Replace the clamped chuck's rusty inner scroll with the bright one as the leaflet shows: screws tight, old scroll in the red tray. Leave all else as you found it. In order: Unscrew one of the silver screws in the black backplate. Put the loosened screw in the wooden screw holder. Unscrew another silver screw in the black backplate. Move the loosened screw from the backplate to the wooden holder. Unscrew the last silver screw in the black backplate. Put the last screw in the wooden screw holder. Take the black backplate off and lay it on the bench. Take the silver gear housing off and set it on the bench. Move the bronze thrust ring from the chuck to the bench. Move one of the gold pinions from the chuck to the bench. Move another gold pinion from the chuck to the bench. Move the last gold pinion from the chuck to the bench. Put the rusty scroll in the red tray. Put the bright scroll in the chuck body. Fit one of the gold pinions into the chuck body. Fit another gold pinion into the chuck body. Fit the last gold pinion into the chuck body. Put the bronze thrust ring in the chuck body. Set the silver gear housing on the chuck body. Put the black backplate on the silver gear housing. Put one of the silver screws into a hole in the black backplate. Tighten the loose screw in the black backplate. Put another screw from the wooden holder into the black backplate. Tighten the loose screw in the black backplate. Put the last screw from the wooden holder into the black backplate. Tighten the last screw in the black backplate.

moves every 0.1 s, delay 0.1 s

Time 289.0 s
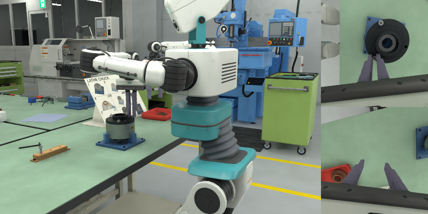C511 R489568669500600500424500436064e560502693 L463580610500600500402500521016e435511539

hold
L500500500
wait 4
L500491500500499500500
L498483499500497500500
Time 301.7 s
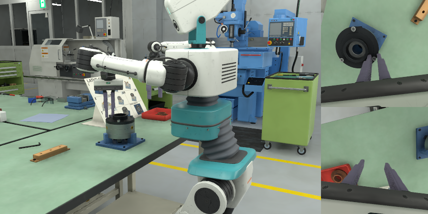C511 R489568669500600500424500436064e560502694 L438580609500600501401500490017e434510534

L500500500500451500500
L500500500500442500500
L501500500500441500500
L500500500500440500500e502493502
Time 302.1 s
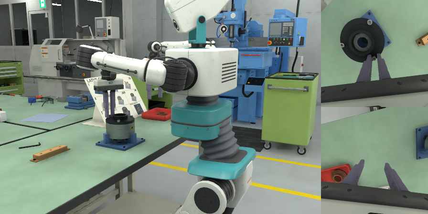C511 R489568669500600500424500436064e560502694 L438580609500600501422500437017e434508534

L500500500500440500500
L500500500500441500500
L500500500500441500500e502493500
L500499500500441500500
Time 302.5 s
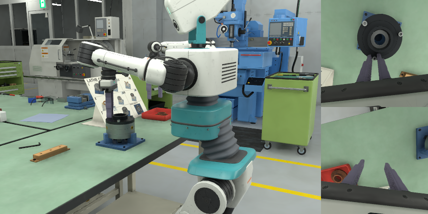C511 R489568669500600500423500436064e560502694 L438580609499600500512500401017e435504535

L500499500500441500500
L500500500500440500500e503490500
L500500500501440500500
L500500500501441500500
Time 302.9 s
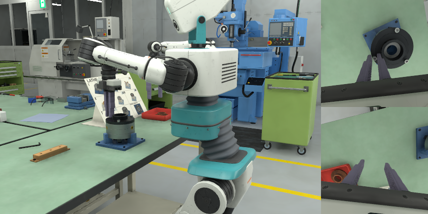C511 R489568670500600500423500436064e560502694 L438580609500600499579500439017e436501535

L500500500500441500500
L500500500500441500500e505489503
L500499500500441500500
L500500500500441500500
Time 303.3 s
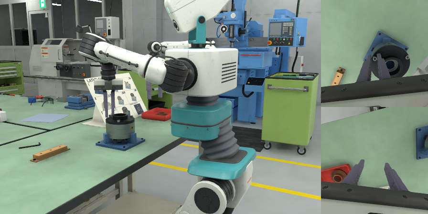C511 R489568669500600500423500436064e560502694 L438580609500600500597500523017e438498536

L500500500500441500500
L500500500500441500500
L501499500500441500500e507486503
L500500500500440500500
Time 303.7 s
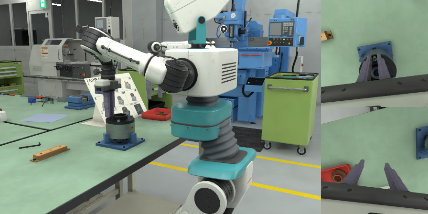C511 R489568669500600500424500436064e560502694 L438580609501600500543500590017e439494536

L500500500500444501483
L500500500500466500500
L500500500500488500500
hold
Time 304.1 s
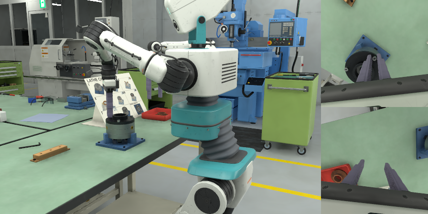C511 R489568670500600500424500436064e560502693 L438580609500600500470500595013e442489538

L499500500500505500500
L499500500500526500500
L499500500500547500500
L499500500500557500500
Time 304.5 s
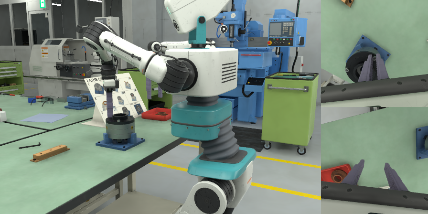C511 R489568669500600500424500436064e560502693 L438580609500600500494500600012e441491537

L499500500500559500500
L499500500500559500500e495509498
L499500500500559500500
L499500500500559500500
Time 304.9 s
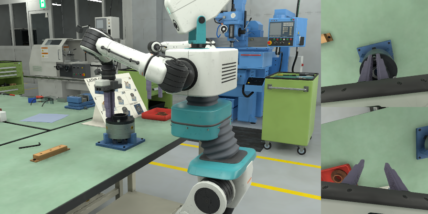C511 R489568669500600500424500436064e560502694 L438580609501600500566500575012e439495536

L499500500500559500500
L499500500500560500500
L499500500500560500500e497508497
L499500500500559500500
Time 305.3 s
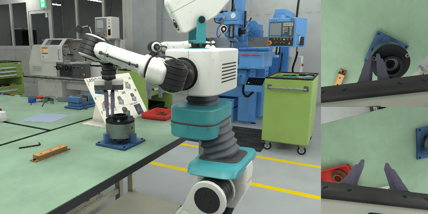C511 R489568669500600500423500436064e560502694 L438580609500600499600500495012e437500535

L499500500500559500500
L499500500500559500500
L499500500500559500500e498505499
L499500500500559500500
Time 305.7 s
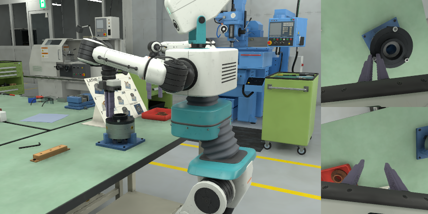C511 R489568669500600500423500436064e560502694 L438580609500600500559500419012e435503535

L499500500500559500500
L499500500500559500500
L499500500500560500500
L499500500500560500500e499505501
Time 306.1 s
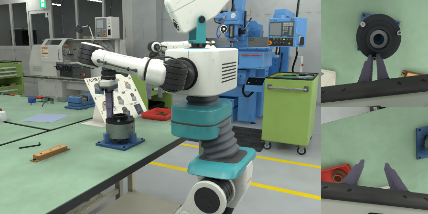C511 R489568669500600500424500436064e560502694 L438580609500600500474500403012e434506534

L499500500500559500500
L499500500500559500500
L499500500500555500510
L499500500500534501505
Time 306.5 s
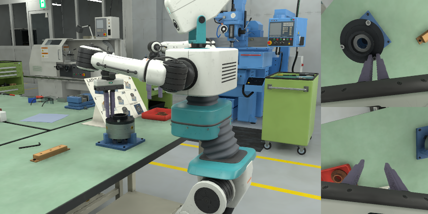C511 R489568669500600500424500436064e560502694 L438580609500600500408500461012e434509534

L499500500500512501500
L499500500500502500500
hold
hold
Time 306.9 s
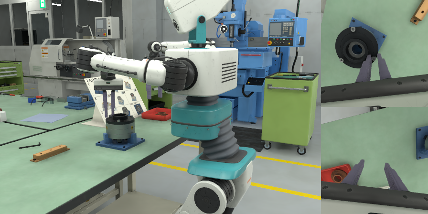C511 R488568669500600500424500436064e560502694 L437580609500600500400500491017e434510534

hold
hold
L500500500500475500500e501495500
L500500500500450500500
L500500500500442500500
